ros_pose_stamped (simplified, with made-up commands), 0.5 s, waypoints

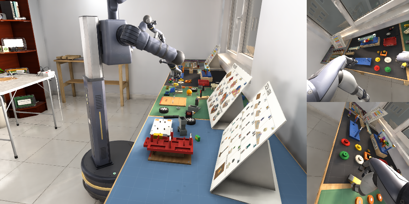R 588 58 794, 0 0 -100, 91 41 0, 19, tips 15 23 124, 15 70 126, 7 44 74, -10 40 66, -21 39 60. L 552 265 1096, 0 0 -100, -100 0 0, 96, tips 15 12 123, 21 -106 124, 4 -106 125, -13 -107 122, -28 -104 102. Base. Camera -448 -1379 1216, 47 82 -33, 87 -50 0
right_pose: {position: {x: 0.5884, y: 0.0584, z: 0.7937}, orientation: {x: -0.541, y: -0.841, z: 0.001, w: 0.001}}
right_gripper: {position: 0.0187}
right_thumb: {thumb_x: 0.0151, thumb_y: 0.0232, thumb_z: 0.1241}
right_index: {index_x: 0.0152, index_y: 0.0699, index_z: 0.1257}
right_middle: {middle_x: 0.0066, middle_y: 0.0439, middle_z: 0.0744}
right_ring: {ring_x: -0.0098, ring_y: 0.0405, ring_z: 0.0657}
right_little: {little_x: -0.0212, little_y: 0.0391, little_z: 0.0597}
left_pose: {position: {x: 0.5519, y: 0.2646, z: 1.0962}, orientation: {x: 0.707, y: -0.707, z: 0.000, w: 0.000}}
left_gripper: {position: 0.0960}
left_thumb: {thumb_x: 0.0150, thumb_y: 0.0120, thumb_z: 0.1231}
left_index: {index_x: 0.0211, index_y: -0.1057, index_z: 0.1242}
left_middle: {middle_x: 0.0040, middle_y: -0.1062, middle_z: 0.1253}
left_ring: {ring_x: -0.0126, ring_y: -0.1069, ring_z: 0.1215}
left_little: {little_x: -0.0282, little_y: -0.1044, little_z: 0.1022}
base: {forward: 0.0000, left: 0.0000, turn_left: 0.000}

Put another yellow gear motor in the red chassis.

right_pose: {position: {x: 0.5884, y: 0.0579, z: 0.7716}, orientation: {x: -0.542, y: -0.841, z: 0.001, w: 0.000}}
right_gripper: {position: 0.0186}
right_thumb: {thumb_x: 0.0152, thumb_y: 0.0231, thumb_z: 0.1241}
right_index: {index_x: 0.0150, index_y: 0.0693, index_z: 0.1256}
right_middle: {middle_x: 0.0065, middle_y: 0.0431, middle_z: 0.0737}
right_ring: {ring_x: -0.0099, ring_y: 0.0413, ring_z: 0.0649}
right_little: {little_x: -0.0209, little_y: 0.0392, little_z: 0.0598}
left_pose: {position: {x: 0.5520, y: 0.2644, z: 1.0962}, orientation: {x: 0.707, y: -0.707, z: 0.000, w: 0.000}}
